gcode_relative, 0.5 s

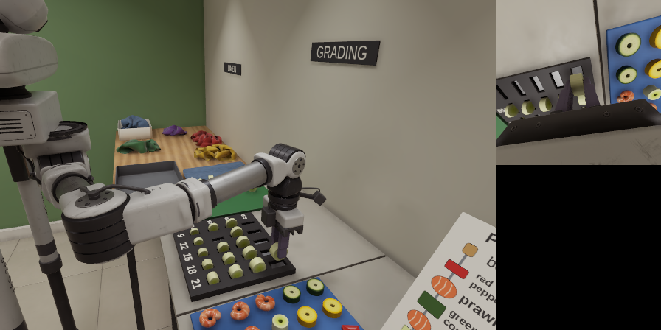R 700 -260 57, 0 0 -100, 1 -100 0, 20. Base. Camera 408 -770 492, 35 87 -36, 93 -36 3

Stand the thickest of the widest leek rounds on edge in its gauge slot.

G91 G1 X-0.2 Y-0.2 Z-11.3 A0.0 B0.0 C0.0 S17.1
